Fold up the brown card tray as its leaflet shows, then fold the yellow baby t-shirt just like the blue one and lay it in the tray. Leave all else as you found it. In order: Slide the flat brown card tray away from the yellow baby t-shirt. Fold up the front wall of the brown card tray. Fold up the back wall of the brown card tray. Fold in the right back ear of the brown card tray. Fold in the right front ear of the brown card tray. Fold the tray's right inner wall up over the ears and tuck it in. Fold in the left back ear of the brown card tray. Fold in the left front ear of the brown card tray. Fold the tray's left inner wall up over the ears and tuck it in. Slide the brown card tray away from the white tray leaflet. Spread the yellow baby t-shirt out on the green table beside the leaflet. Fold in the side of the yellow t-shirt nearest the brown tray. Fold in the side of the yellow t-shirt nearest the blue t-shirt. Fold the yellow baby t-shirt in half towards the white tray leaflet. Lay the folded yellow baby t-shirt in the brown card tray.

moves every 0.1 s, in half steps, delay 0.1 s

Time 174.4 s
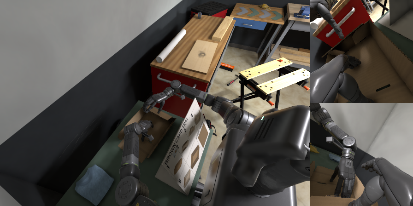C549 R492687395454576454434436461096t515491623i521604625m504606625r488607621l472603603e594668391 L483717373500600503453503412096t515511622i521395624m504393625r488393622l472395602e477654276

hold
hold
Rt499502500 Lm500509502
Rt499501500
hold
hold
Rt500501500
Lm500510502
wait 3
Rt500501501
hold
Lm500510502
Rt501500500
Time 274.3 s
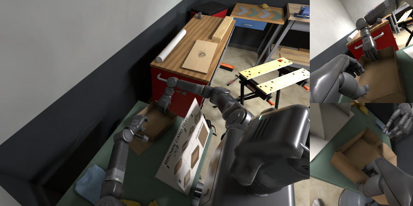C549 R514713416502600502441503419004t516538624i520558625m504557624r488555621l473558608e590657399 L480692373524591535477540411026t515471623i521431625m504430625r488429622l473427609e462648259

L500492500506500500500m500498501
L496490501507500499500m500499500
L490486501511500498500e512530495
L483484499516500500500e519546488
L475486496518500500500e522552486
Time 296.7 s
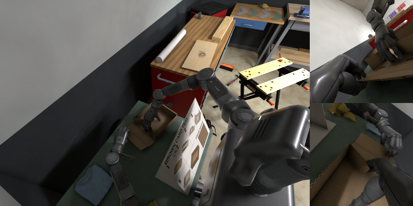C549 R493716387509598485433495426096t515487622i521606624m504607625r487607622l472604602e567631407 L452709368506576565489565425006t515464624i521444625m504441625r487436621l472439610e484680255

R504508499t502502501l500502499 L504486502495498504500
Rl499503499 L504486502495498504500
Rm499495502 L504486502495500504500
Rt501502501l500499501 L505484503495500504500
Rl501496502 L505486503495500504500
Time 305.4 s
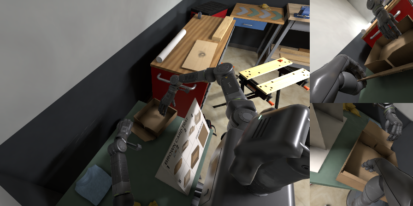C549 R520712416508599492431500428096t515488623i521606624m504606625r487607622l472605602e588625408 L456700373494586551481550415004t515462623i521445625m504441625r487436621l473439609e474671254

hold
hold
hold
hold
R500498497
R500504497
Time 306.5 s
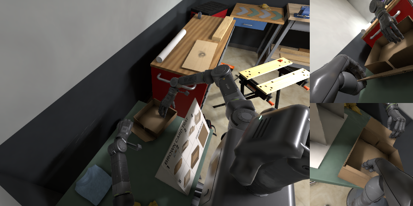C549 R520716416506599491431498428096t515488623i521606624m504607624r487607622l472605602e587627408 L456700373494586551481549415004t515463623i521445625m504442625r487436621l473439609e474671254

Rm499499501
R503508497m499498502 Lt501496499l499501500
hold
hold
Ll500501500
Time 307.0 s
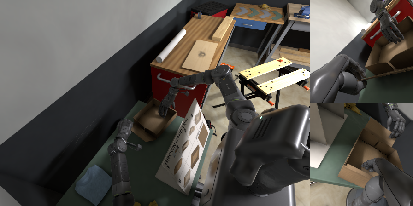C549 R520716416505599491431497428096t515488623i521606624m504607625r487607622l472605602e587628408 L456700373494586551481549415004t515463624i521445625m504442624r487436621l472439609e474671254

R502510496m499498502
hold
R503512497m499498502
R503512497
hold
Rm498498501
Ll501501500
hold
Rm498497501
hold
Ll500501500
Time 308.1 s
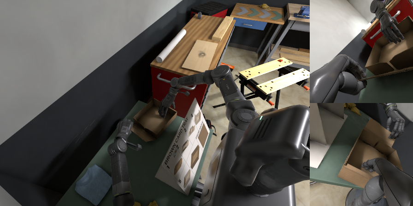C549 R520716416505599491431497428096t515488623i521606624m504607625r487607622l472605602e587628408 L456700373494586551481550415004t515463624i521445625m504442624r487436621l473440610e474671254

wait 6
Rm498498501
hold
Rm497498502
R503510497
hold
hold
Rm498497501
hold
L500498497
L505500490500498500500
L510500484500496500500
L513502481500496500500
L513502481500496500500l500501499
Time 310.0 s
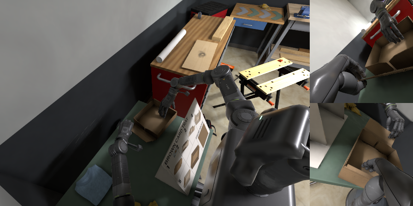C549 R520716416505599490431497428096t515488623i521606624m504607625r487607622l472605602e587628408 L457700371492586551483550415004t515463624i521445625m504442624r487436621l473440610e474672251

L514502482500496500500e498506480
R503512500 L514500482500494500500
L514498485m500501500l501500500
Rm497496502 L512500484500496497500l500499500
R500512500m497495502 L512500484500496497500
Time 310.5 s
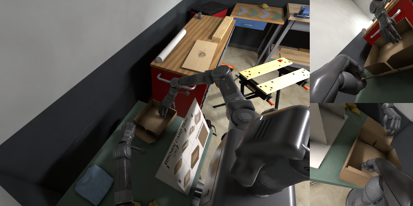C549 R520717416505599490431496427096t515488623i521606624m504608625r487607622l472605602e587628408 L461700367490585551486550414004t514462623i521445625m504442625r487436621l473441609e475675245

L514498485500496500500i500501500m500503499
L512498487500496500500
L511498488500496500500
Rm496494502 L506500492
hold
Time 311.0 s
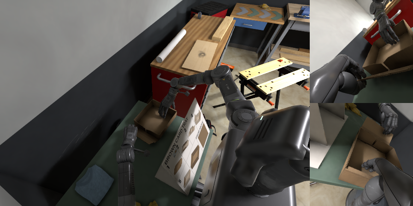C549 R520717416505599490431496427096t515488623i521606624m505607625r487607622l472605602e586628408 L464700363489585551489550414004t514462623i521445625m504441625r487436621l472440609e477678242

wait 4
Lt502497499
Rm496494501 Lm500504498
Rm496493501
Lt503497500
Rm497494502
L503494503499502498500t501498500m500502500
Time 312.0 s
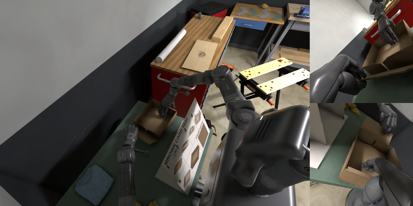C549 R520717416505599490431496427096t515488623i521606624m503606625r487607622l472605602e586628408 L464700363489585551489550414004t514462624i521446625m504442625r487436621l472440609e477678242

L509486511500508497500t499500499m500500501
Rm499495502 L514480519500514494500m500499500r500499500l500499500
L516480521499514493500t500501499i500498500r500498500l500498500
L516480521498514494500t501498500i500499500r500499500l501500500
R504512499m499495502 L517478520499514496500t502499500i500499500m500499500l500499500
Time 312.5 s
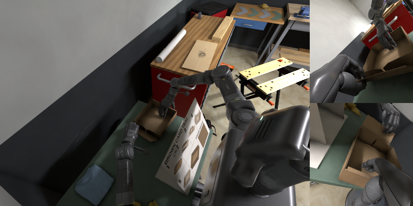C549 R520716416505599491431496428096t515488623i521606624m503606625r487607622l472605602e587628408 L467696367497586551483550415008t512465623i521445625m503441625r487434621l472438609e474673247

Rm500495502 L516480518499514496500t502503500i500494500m500494500r500495500l500496500
L516482518499514496500t503508500i500490501m500492500r500493500l500493500
L517482517498514494500t504505500i500493501m500496500r500496500l500495500
L516484515498514494500t504509500i500491501m500494500r500494500l500493500
L517484517497514497500i500495500m500497500r500497500l500496500
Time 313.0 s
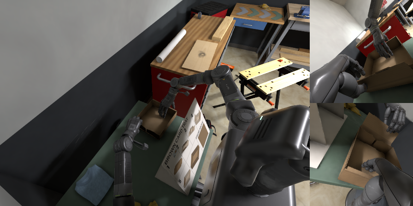C549 R520716416505599491431496428096t515488623i521606624m503606625r487607622l472605602e587628408 L472692372507587549474549417024t514474624i521436625m503434625r487429621l473432609e473669254

Rm500495502 L517484517497512497500t503508499i500493500m500494500r500494500l500494500
L517484517497512497500t503504499r500497500l500497500
L516488515497512497500t502503500i500496500m501496500l500497500
L517490517497514497500t502501500i500497500m501497500r500499500l500497500e502480530
L519492515497514497500r500501500e500476530
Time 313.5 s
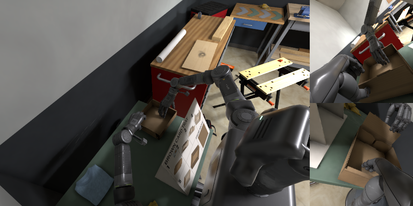C549 R520716416505599491431496428096t515488623i521606624m504606625r487607622l472605602e587628408 L477689377515588546466548419042t516485624i521428626m504428625r487423621l473426609e473665262

Rm500495502 L518492514497512497500t501499500i500497500m500498500l500497500e500476530
L518492514496512495500t501498500i500498500e502478530
L518492514497510497500t500497500l500499500e504480529
L519496515t500496500e503484521
L518498514t500495500e502488514
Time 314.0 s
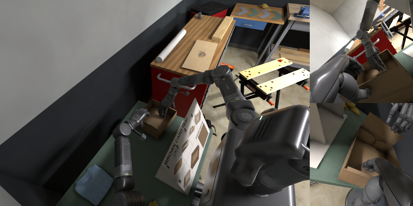C549 R520716416505599491431496428096t515488623i521606624m504607625r487607622l472605602e587628408 L482687381522588541458547422046t516486624i521425626m504425625r487424621l473422609e474659268

L516500512t501495500e502490514
L516502515t501495500e503490516
Rm500495502 L513504515500500500500t502494500e505490517
L512506514498500501500t502493500e506490519
L512508514e507490517
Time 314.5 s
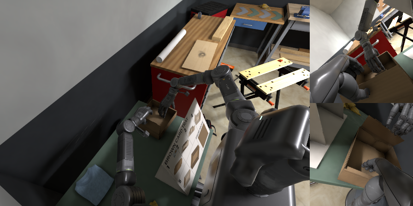C549 R520716416505599491431496428096t515488623i521606624m504606625r487607622l472605602e587628408 L486688385522589541458546422045t514485624i521425626m504425625r487424621l473422609e474656272

L513510515497500500500t502493500e509490519
L511510512497500500500t503492500e507488517
L509512511497500503500e506490516
L508512509497500503500t503492500e506490516
L508514509496500501500e508490515
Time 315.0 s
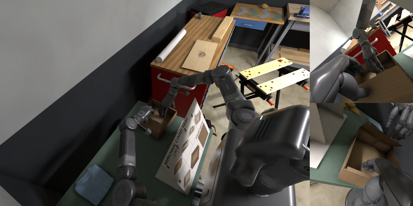C549 R519716416504599491431496428096t515488623i521606624m504606625r487607622l472605602e587628408 L488691388520590538457543421042t515482625i521425626m504425625r487424621l473422609e475653276

L505514506496500501500e508488515
L505514506494500502500e509490513
L504514505495498504500t501497499e505490514
L503516503496498504500i500501500r500501500e503490513
L501514501493500504500t500499499e506486513
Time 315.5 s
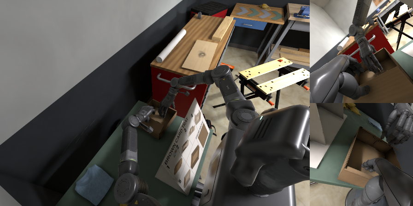C549 R520716416504599491431496428096t515488623i521606624m504606626r487607622l472605602e587628408 L489694389518593533456538418038t516478624i521425626m504425625r487424621l473422609e476649279

L500514500493500504500m500501500l500501500e508488515
L500514500493500504500t500501500
L499512499493500504500t500502501
Lt499504501
Lt499505501
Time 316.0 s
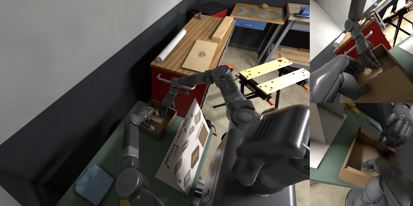C549 R520716416504599491431496428096t515488623i521606624m504607626r487607622l472605602e587628408 L489697390515595527455531416035t516475624i521426626m504426625r487425621l473423609e478647282

Rm500495501 Lt499507501
L497502497t499507501
Lt499508501
Lt499508501
hold
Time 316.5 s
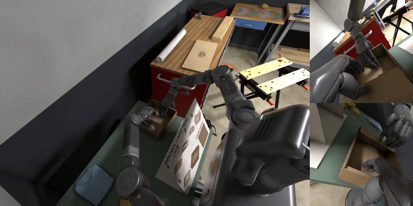C549 R520717416505599491431496428096t515488623i521606624m504607625r487607622l472605602e587628408 L489697390515595527455531416038t515479624i521426626m504426625r487425621l473423609e478647282

Lt499506500
hold
R506514498
hold
hold
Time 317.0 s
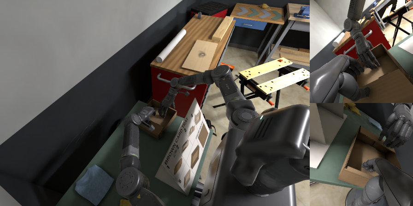C549 R520717416504599491431496428096t515488623i521606624m504607625r487607622l472605602e587628408 L489697390515595527455530416042t515483624i521426626m504426625r487425621l473423609e478647282

Li500501500l500501500
L496504493497500503500t500499500r500502500l500502500
Rm500495502 L495506488493500504500t500493499i500504499m500501499r500504500l500504500
L495508486491500505500t501487498i500507499m500503499
L495506486491500505500t501488498i500507499m500504499r500504500l500504500
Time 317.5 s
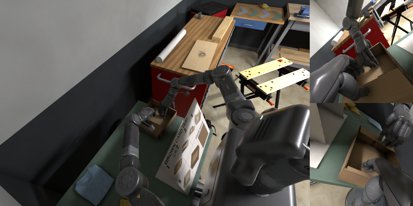C549 R520717416504599491431496428096t515488623i521606624m504607625r487607622l472605602e587628408 L489698388512597523454526415033t514476623i521430625m504427624r487428621l473427609e477645282

Rm500494503 L495506486491500505500t502485497i500509498m500506499
L498504486491500505500t501491499m500505500r500504500l500503500
L498502486491500505500t502491498i499507499m500506500
L497502487491500505500t501497500l500502500
R505514496 L496504490491500505500t501495499i500505500m500505500
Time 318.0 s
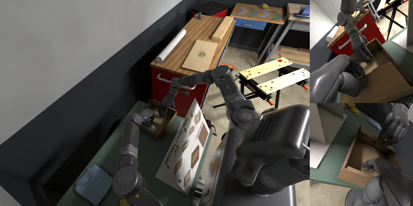C549 R520716416504599490431496428096t515488623i521606624m504606626r487607622l472605602e587628408 L488699384508599515453516413007t516459620i520439623m504435624r487433621l473430609e475643282

L498502491490502506500t500500501i500503500m500503500r500507500l500507500
L498502491488502505500t500503501i500501500m500502500
L498502491488502505500t500506502i500498500m500499500
R506512498m500495501 L496502490490500506500t500506502i500497501r500501500l500501500
L496500490490500506500t499508503i501496502m500498501r500497500l500498500
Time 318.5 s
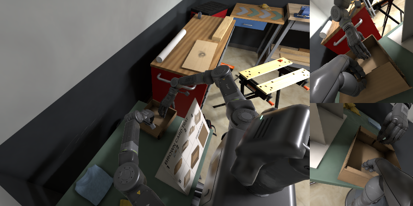C549 R520716416504599490431496428096t515488623i521606624m504606626r487607622l472605602e587628408 L487700382502600505452505413010t516463622i520440624m504436624r487439621l473437609e477639284

Lt499508503i501495502r500496500l500496500
Lr500496500
Li500496501
Li500497501
Li500499500
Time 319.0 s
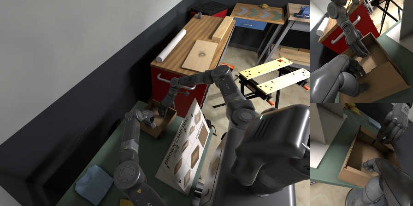C549 R520716416505599491431496428096t515488623i521606624m504607625r487607622l472605602e587628408 L487700381501600502451502413021t515471625i521435626m504435625r487435621l473433609e477638284

Rm499495502
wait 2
Lt501501499
R505514496
R505512496m500494502
L500500497m499500501
hold
L499500496499502501500t500499501
L498498494494502502500
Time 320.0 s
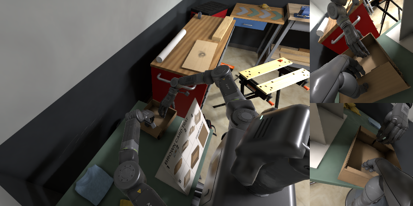C549 R520716416505599491431496428096t515488623i521606624m504606625r487607622l472605602e587628408 L487700381501600502451502413022t515472624i521435625m503435626r487435621l473433609e477638284

L495496494491504505500
L493496492491504505500m501500500
L494496490493502504500t500502500i500498500m501498500r500498500l500498500
L492498488496502501500
L492500485500502500500t500504500i500497500m500495500r500496500l500496500
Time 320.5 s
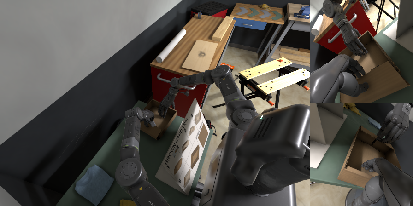C549 R520716416505599491431496428096t515488623i521606624m504606625r487607622l472605602e587628408 L485699379497600496449495414022t515472625i521434625m504434626r487434621l473432609e478636286

L492500485503502497500m500495500
L494500487t500504500i500496500m500494500r500496500l500496500
L495500491t500504500i500496500m500494500l500497500
L496500493t500504500i500496500m500497500r500497500l500496500
L498500494t500505500i500496500m500498500r500496500l500496500
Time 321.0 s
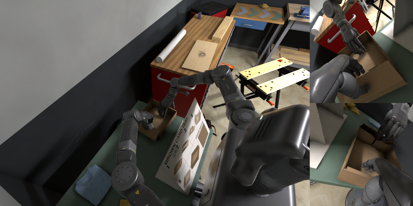C549 R519716416505599491431496428096t515488623i521606624m504606625r487607622l472605602e587628408 L484699377498600497448496415034t515477625i521429626m504427625r487429621l473427609e475637283

L498500494t500506500i500496500m500498500r500496500l500496500
L496500493502502499500t500507499i500496500m500497500r500496500l500496500
Rm499495501 L496500493t500506499i500496500m500497500r500496500l500496500
L496500493502500499500t500506499i500496500m500496500r500496500l500496500
L496500493t500506500i500496500m500496500r500495500l500495500
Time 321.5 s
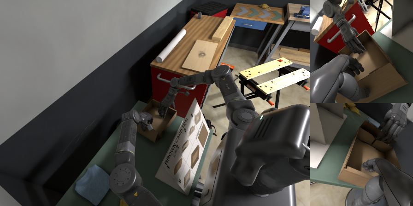C549 R519716416505599491431496428096t515488623i521606624m504606625r487607622l472605602e587628408 L483699375499600497447497415048t515486624i521423626m504423625r487423621l473421609e473637281

L496500493t501505500i500496500m500496500r500495500l500496500
R506512498 L498500494t501505500i500495500m500495500r500495500l500495500e496494495
L498500494t501504500m500496500r500496500l500496500
hold
Rm500495502 L497498497502500499500t500500501
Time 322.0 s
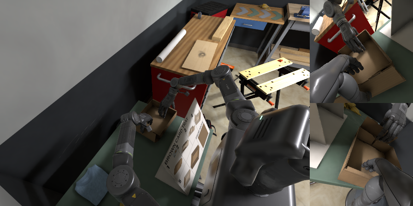C549 R520717416505599491431496428096t515488623i521606624m504606625r487607622l472605602e587628408 L482700374499600498447497415063t515495624i521417626m504416625r487416621l473413609e472637280

hold
Lt500497501
Lt500497500
Lt500496500
Lt500496500
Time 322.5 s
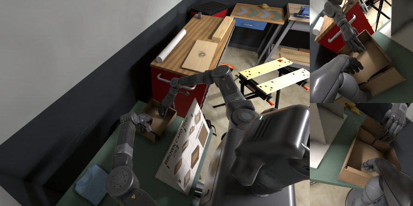C549 R520717416505599491431496428096t515488623i521606624m504607625r487607622l472605602e587628408 L482700374499600498447498415063t515494624i521416626m504416625r487415621l473413609e472637280

Rm500495503 L502500499t500496500
hold
Lt499496500
hold
hold
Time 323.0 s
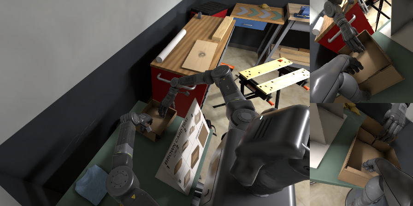C549 R520716416504599491431496428096t515488623i521606624m504606626r487607622l472605602e587628408 L482700374499600498447498415060t515491624i521416626m504416625r487415621l473413609e472637280

hold
Rm500495501 L499482496503500500500t500498500
L496464493504500499500
L496454493506500498500t501500500
L496456493505498496500t500501500
